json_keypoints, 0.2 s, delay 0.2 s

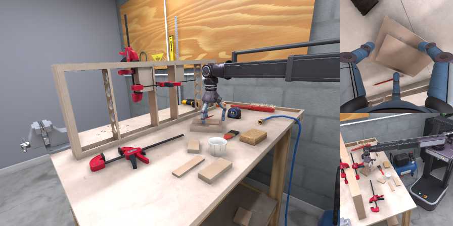R 759 -520 57, 0 0 -100, 100 2 0, 105, tips 0 -61 147, 53 31 147, -52 30 147. Camera 666 335 330, 34 -90 -27, -94 -34 -7
{"arm": {"points": [759.0, -519.8, 177.2, 696.5, -521.3, 57.2, 821.7, -518.2, 57.3], "thumb": [0.0, -60.6, 146.8], "index": [52.7, 30.7, 146.7], "middle": [-52.3, 30.0, 146.8]}}

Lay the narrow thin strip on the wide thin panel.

{"arm": {"points": [759.0, -519.9, 195.3, 696.3, -521.3, 75.3, 821.8, -518.1, 75.4], "thumb": [0.0, -60.8, 146.8], "index": [52.3, 30.5, 146.7], "middle": [-52.3, 30.2, 146.8]}}
